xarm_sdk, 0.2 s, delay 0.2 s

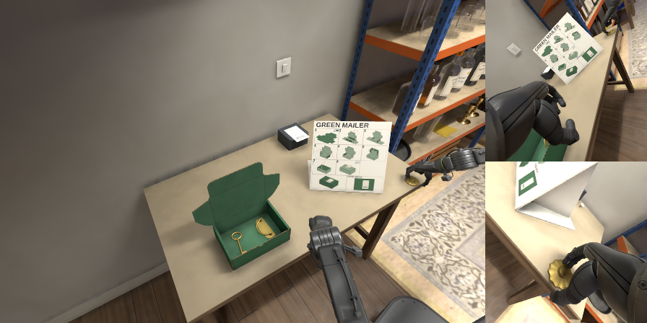R 421 -335 798, 1 0 -100, 100 1 1, 53, tips 12 7 104, 20 72 105, 5 72 106, -8 34 56, -18 32 50. L 464 257 940, 8 -10 -99, -64 76 -13, 15, tips 14 -20 90, 14 -59 92, 5 -36 62, -9 -34 55, -18 -33 50. Base. Camera 248 673 1672, 61 -41 -68, -62 -78 -8
right.set_servo_cartesian([420.9, -335.3, 797.6, 179.4, 0.0, 90.6])
right.set_gripper_position(556)
right.move_thumb(12.4, 6.7, 104.4)
right.move_index(20.0, 72.1, 105.5)
right.move_middle(5.4, 71.9, 105.7)
right.move_ring(-8.3, 34.1, 55.8)
right.move_little(-18.0, 32.4, 50.3)
left.set_servo_cartesian([463.9, 256.9, 940.3, -172.5, -0.1, -140.0])
left.set_gripper_position(160)
left.move_thumb(14.3, -19.7, 90.2)
left.move_index(14.2, -58.8, 91.6)
left.move_middle(5.3, -36.1, 62.2)
left.move_ring(-8.7, -34.1, 55.4)
left.move_little(-18.3, -32.5, 49.9)
base.move(0.0, 0.0, 0.0)

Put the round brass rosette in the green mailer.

right.set_servo_cartesian([395.2, -331.4, 806.1, 179.7, -0.1, 90.6])
right.set_gripper_position(546)
right.move_thumb(12.6, 6.6, 104.8)
right.move_index(20.0, 72.4, 105.2)
right.move_middle(5.8, 69.6, 105.2)
right.move_ring(-8.3, 34.2, 55.8)
right.move_little(-17.8, 32.3, 50.2)
left.set_servo_cartesian([463.7, 256.8, 940.5, -172.5, -0.1, -140.0])
left.set_gripper_position(159)
left.move_thumb(14.3, -19.5, 90.3)
left.move_index(14.2, -58.9, 91.6)
left.move_middle(5.3, -36.1, 62.3)
left.move_little(-18.0, -32.5, 49.8)
